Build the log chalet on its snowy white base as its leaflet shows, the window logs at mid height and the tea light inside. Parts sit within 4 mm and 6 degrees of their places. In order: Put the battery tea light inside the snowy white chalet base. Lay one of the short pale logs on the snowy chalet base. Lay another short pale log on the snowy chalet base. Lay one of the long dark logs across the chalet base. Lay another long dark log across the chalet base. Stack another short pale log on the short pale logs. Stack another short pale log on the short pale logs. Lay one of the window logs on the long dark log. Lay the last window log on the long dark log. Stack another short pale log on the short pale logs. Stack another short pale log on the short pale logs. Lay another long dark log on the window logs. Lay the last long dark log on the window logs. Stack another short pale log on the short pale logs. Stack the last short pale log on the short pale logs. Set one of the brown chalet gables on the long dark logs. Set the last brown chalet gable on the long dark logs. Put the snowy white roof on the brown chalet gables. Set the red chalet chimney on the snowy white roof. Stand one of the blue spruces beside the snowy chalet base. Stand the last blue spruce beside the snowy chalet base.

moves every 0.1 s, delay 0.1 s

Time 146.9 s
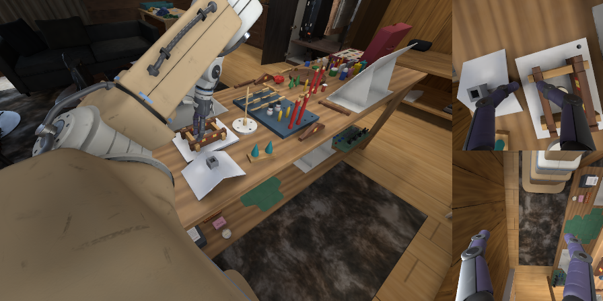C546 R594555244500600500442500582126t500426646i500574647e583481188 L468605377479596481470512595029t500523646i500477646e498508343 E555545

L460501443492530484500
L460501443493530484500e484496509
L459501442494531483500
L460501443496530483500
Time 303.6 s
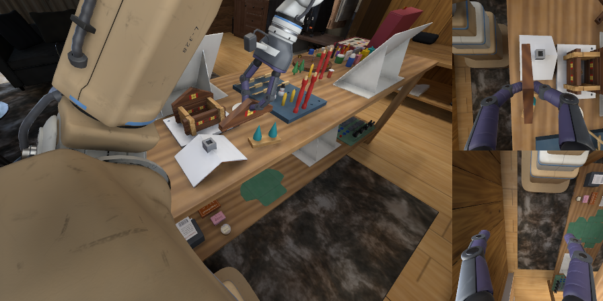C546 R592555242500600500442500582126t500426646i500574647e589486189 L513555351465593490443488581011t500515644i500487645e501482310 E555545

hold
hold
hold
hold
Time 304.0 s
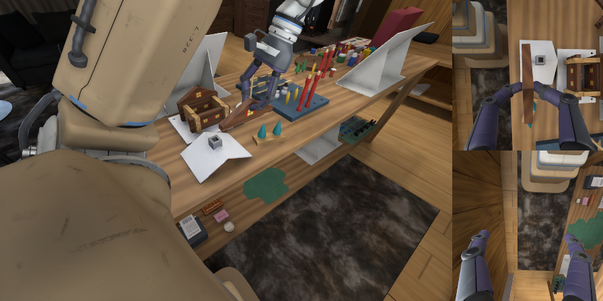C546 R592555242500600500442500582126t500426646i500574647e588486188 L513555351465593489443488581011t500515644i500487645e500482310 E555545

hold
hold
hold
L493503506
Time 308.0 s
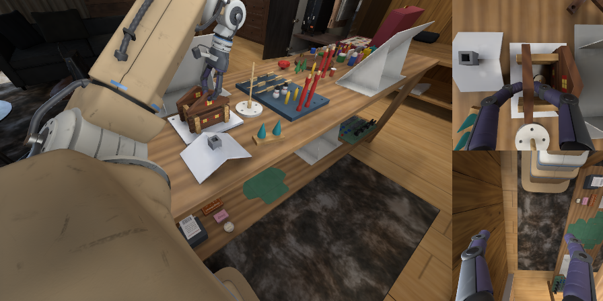C546 R591555242500600500442500582126t500426646i500574647e588485187 L482572393469594485442494581011t500515644i500487645e486500343 E555545

L499505498
L500505497
L500504497
hold
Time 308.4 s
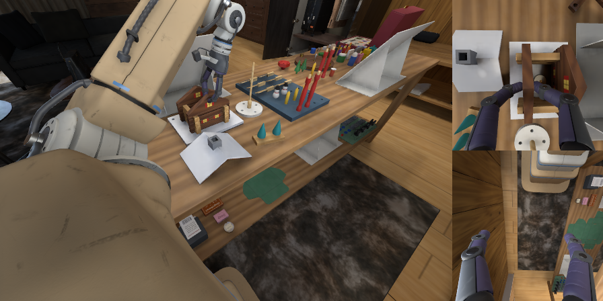C546 R591555242500600500442500582126t500426646i500574647e588485187 L482574392470594485442494581011t500515644i500487645e487500343 E555545

L499501498
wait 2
L500501498500501500500
L500501498499502500500
hold
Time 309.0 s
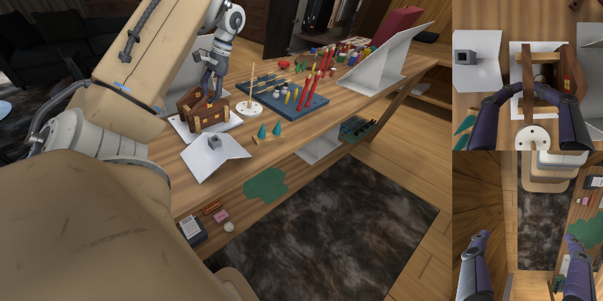C546 R591555242500600500442500582126t500426646i500574647e588485188 L482575393469594485443494582011t500515644i500487645e487501343 E555545

L500501498500501500500
hold
hold
hold
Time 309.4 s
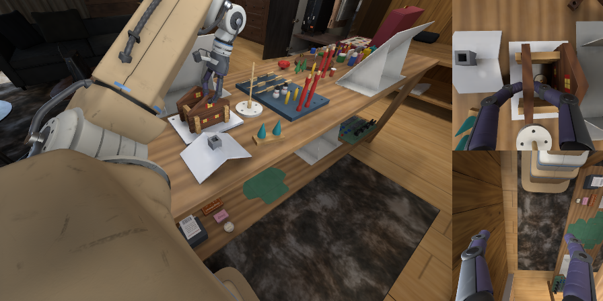C546 R591555242500600500442500582126t500426646i500574647e588485188 L482575393469594485444494582012t500515645i500487645e487501344 E555545

Lt500488495i500520490
Lt500499500i500502500
Lt500502500i500498500
Lt500504500i500496500
Lt500509500i500490500
Lt500515501i500484501
Lt500511501i500487501
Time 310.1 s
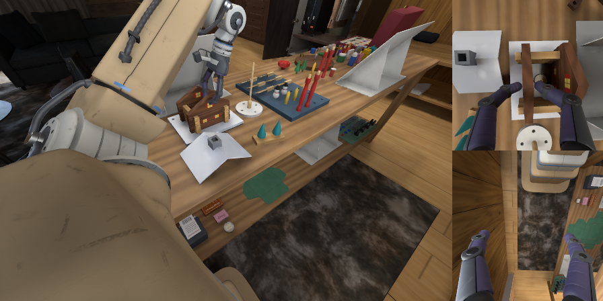C546 R591555242500600500442500582126t500426646i500574647e588485188 L482575393469594485444494582025t500522645i500480645e487501344 E555545

Lt500506501i500493501
hold
hold
L499499498
L499495498e494500503
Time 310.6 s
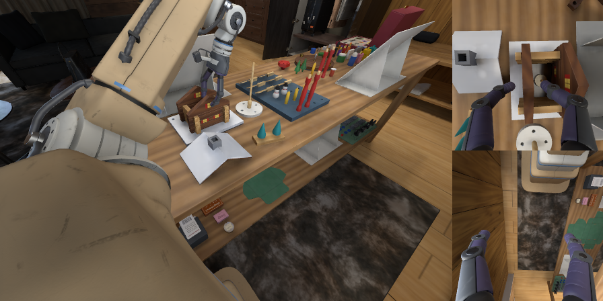C546 R591555242500600500442500582126t500426646i500574647e588485188 L482575393469594485444494582044t500531646i500471646e487501344 E555545

L500488496
L500480492501500499500
L501477483501500497500i500499500
L503479470502501494500
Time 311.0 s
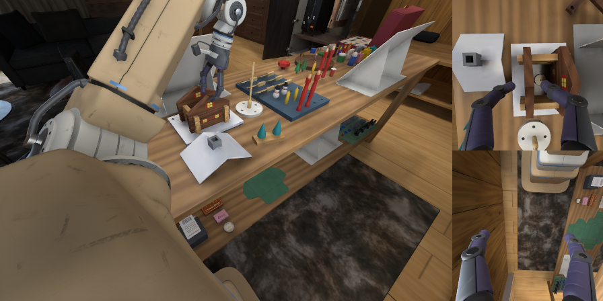C546 R591554242500600500442500582126t500426646i500574647e588485187 L483569391470594486444494582044t500531646i500471646e486498342 E555545

L505486457503501491500
L507494447505500488500e535476444
L506505445506500487500e533484443
L505516446505500488500e529493448
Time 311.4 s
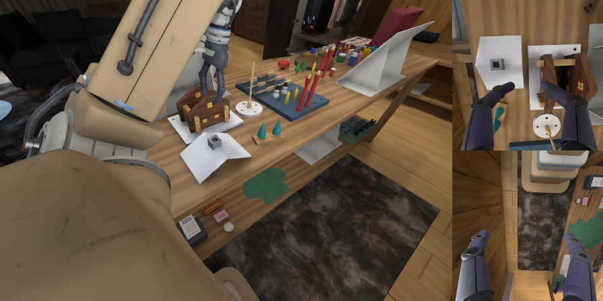C546 R591555242500600500442500582126t500426646i500574647e588486188 L486564374484598493444497583044t500531646i500470646e497489325 E555545

L505523452504500490500
L504528461503500492500
L503526472502500494500
L501520482501500496500
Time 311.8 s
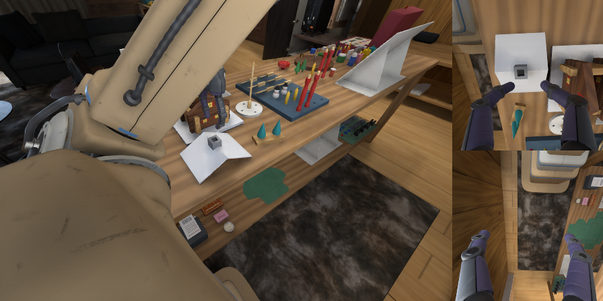C546 R591555242500600500442500582126t500426646i500574647e588485188 L488573357497600499444499583044t500531646i500470646e508488308 E555545

L500512491
hold
L499502498
hold
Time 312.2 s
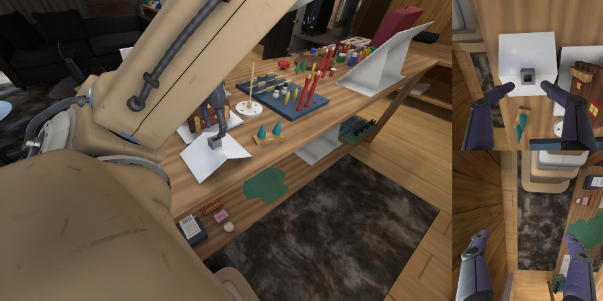C546 R591555242500600500442500582126t500426646i500574647e588485188 L489577354500600500444500583044t500531646i500470646e511490306 E555545

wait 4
L500501501
hold
L499501500
hold
